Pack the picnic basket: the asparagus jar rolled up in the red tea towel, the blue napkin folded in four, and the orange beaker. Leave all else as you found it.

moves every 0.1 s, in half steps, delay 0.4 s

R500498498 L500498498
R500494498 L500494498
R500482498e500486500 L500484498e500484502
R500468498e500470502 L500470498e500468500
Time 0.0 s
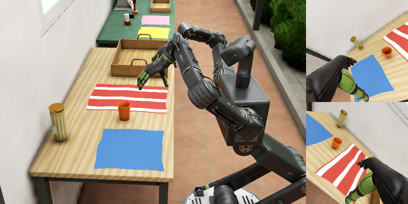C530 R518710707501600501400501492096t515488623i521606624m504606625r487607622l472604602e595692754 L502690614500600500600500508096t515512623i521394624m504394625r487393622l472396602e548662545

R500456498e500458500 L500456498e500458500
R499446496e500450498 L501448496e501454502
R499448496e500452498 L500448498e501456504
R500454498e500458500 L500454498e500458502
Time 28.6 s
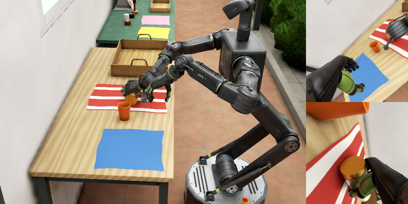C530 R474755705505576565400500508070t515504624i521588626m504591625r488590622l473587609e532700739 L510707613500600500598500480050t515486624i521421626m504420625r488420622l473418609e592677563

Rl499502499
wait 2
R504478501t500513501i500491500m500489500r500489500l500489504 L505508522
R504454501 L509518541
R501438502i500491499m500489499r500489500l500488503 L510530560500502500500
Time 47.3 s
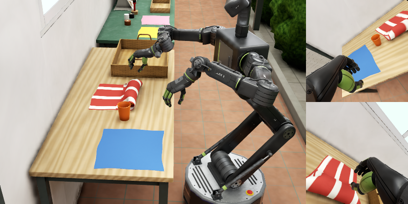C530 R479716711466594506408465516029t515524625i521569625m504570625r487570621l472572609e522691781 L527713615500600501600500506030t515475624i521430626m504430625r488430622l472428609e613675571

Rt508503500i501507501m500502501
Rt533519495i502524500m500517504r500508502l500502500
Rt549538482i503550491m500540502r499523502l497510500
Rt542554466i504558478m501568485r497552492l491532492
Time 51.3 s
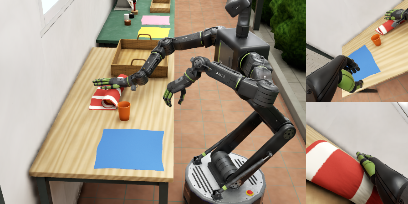C530 R437759712447585504416447507030t556602577i527642599m504654602r482645597l461622587e522707772 L528712615500600501600500506030t515475624i521430626m504430625r488430622l472428609e613675571

R479502503t500501499
R487488503t501500499l500499500
R496468501t501500499l500499501
R525462498t499501499
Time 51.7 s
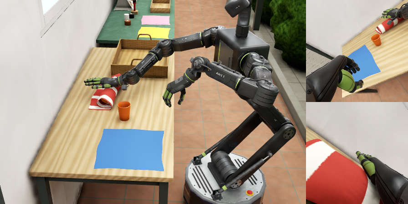C530 R425759712447585504415447506029t557603575i527642599m504654602r482645597l460623585e521707765 L528713614500600501600500506030t515475624i521430626m504430625r488430622l472428609e613675571

R565472495t498501500e503486546
R592490493e508492551
R605504492
R605516492t501500500
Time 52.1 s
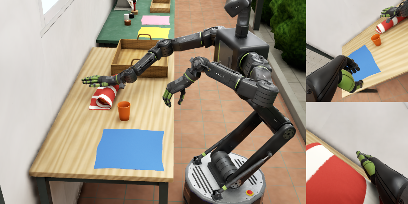C530 R423755713447585504416447506029t558603574i527642599m504654602r482645597l460623585e520706763 L527713614500600501600500506030t515475624i521430626m504430625r488430622l472428609e613675571

R596522492
R569528496
R535534498t499500500e505516497
R500532502e500508490
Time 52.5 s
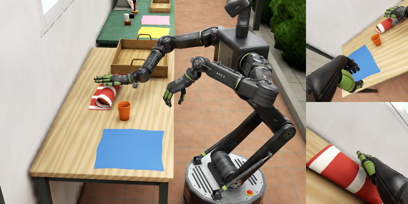C530 R446755711446584504416446506028t556604574i527642599m504654602r482645597l460623585e523706776 L528712615500600501600500506030t515475624i521430626m504430625r488430622l472428609e613675571

R472522504
R455512506
R445506507t498501500i501501498
R438504508t500500501
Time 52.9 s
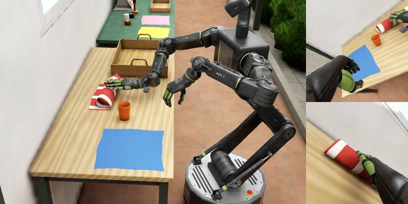C530 R455761710446584504416446506029t558603574i527642598m504654602r482645597l460623585e524709777 L528712615500600501600500506030t515475624i521430626m504430625r488430622l472428609e613675571

R437502507t501500500
R439498506t500499501l501499502e487488468
R438498508t501498502i501501497l500500501
R437498507i501501496
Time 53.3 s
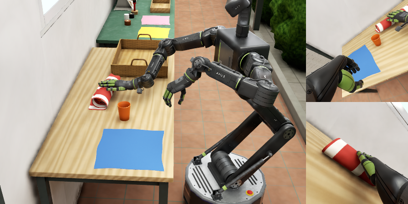C530 R444762711445584505417445507030t555604574i526645595m504654602r482645597l460624584e524709774 L528712615500600501600500506030t515475624i521430626m504430625r488430622l472428609e613675571

R439496506t502498503i501502495
R439498506t503497503i500501498l500501498
R439500506t503497503i499499502
R447502506t503497503i499498504
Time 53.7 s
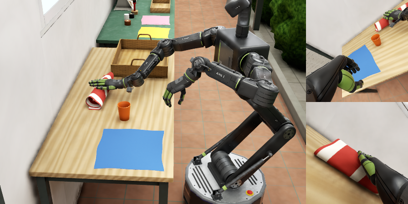C530 R431761712446584504416446507028t554605572i527644597m504654602r482645597l460623585e522708768 L528713615500600501600500506030t515475624i521430626m504430625r488430622l472428609e613675571

R460502505l500501499
R470504503
R481502502l499502498
R491486502l499502498
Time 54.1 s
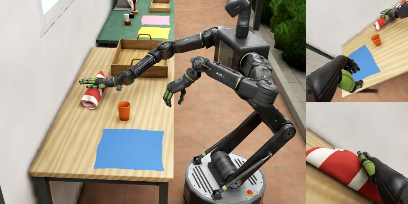C530 R417759713446584504416446507030t554604574i527645595m504654602r482645597l460622586e520708758 L528712615500600501600500506030t515475624i521430626m504430625r488430622l472428609e613675571

R499464504t501500500
R515446522499502496500t500501499e488462565
R534442545497504487500t499502498l500499500
R550446566496506483500l501499501
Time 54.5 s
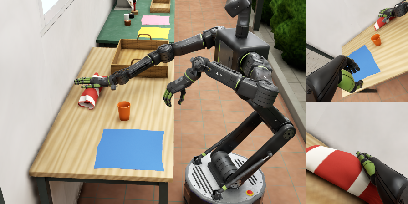C530 R411759713447584504416446506030t556603576i527644597m504654602r482645597l460623585e521708747 L528713614500600501600500506030t515475624i521430626m504430625r488430622l472428609e613675571

R558450574497504479500t501500499
R561450579497504477500t501500500
R561450581495506476500t499500500e523454592
R561452579495506476500
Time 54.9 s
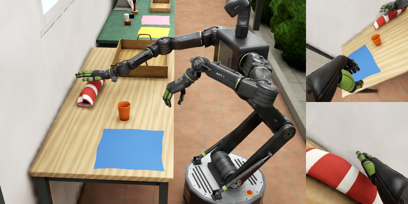C530 R415749720452587505413451509030t557603575i527643597m504654602r482645597l460623584e519701760 L528712614500600501600500506030t515475624i521430626m504430625r488430622l472428609e613675571

R561452579496506474500
R561452579496506474500t500501500
R561452579495506476500t499501500
R553456568496504481500t501500500
